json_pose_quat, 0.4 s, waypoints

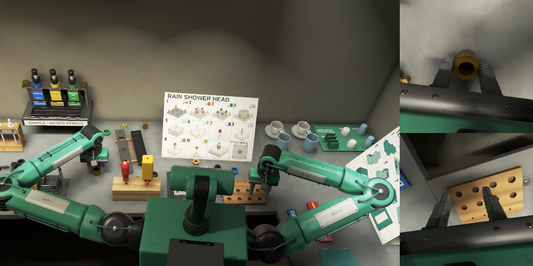R 342 -250 116, 1 0 -100, 0 100 0, 50. L 454 430 16, -1 0 -100, -10 99 0, 39. Base. Camera -611 53 1306, 73 -3 -69, 5 -99 9
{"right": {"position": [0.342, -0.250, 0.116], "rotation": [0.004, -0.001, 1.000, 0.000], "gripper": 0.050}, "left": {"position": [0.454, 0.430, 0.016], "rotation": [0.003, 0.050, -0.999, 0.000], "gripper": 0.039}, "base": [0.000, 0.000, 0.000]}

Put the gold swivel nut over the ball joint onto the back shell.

{"left": {"position": [0.455, 0.426, 0.062], "rotation": [0.004, 0.091, -0.996, 0.001], "gripper": 0.000}}
